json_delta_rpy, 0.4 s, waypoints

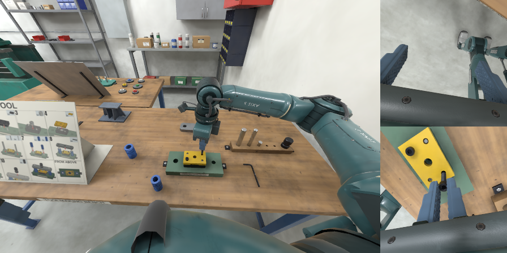R 399 -131 118, 0 0 -100, 85 -52 0, 11. L 272 389 134, 0 0 -100, 0 -100 0, 97. Base. Head -13 41. Camera 111 -18 476, 73 -16 -66, -22 -98 0

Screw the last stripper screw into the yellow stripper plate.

{"right": {"position": {"x": -0.4, "y": 0.1, "z": -10.2}, "rotation": {"roll": 0.0, "pitch": 0.0, "yaw": 3.5}, "grip": 0.00}, "base": {"forward": 0.0, "left": 0.1, "turn_left": 0.0}, "head": {"pan": 0.1, "tilt": 0.0}}
